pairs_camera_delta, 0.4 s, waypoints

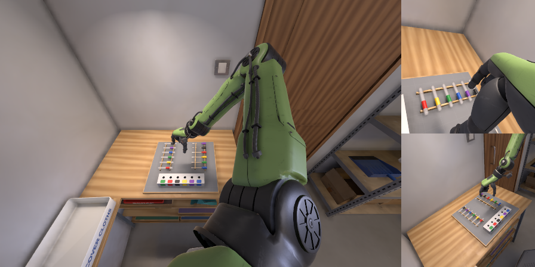R -113 67 705, -14 75 65, -72 -52 46, 47, tips 15 4 124, 15 88 125, 6 44 75, -10 40 66. Base. Head -51 44. Camera 758, 0 -72 -69

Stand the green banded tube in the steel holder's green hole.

position x=+25 y=+0 z=+12 rotation rx=-2.8 ry=-3.9 rz=+20.9 grip=-27 thumb thumb_x=+0 thumb_y=+18 thumb_z=+0 index index_x=+0 index_y=-20 index_z=+0 middle middle_x=+0 middle_y=+0 middle_z=+0 ring ring_x=+0 ring_y=+0 ring_z=+0 | base forward=+0 left=+0 turn_left=+0.0
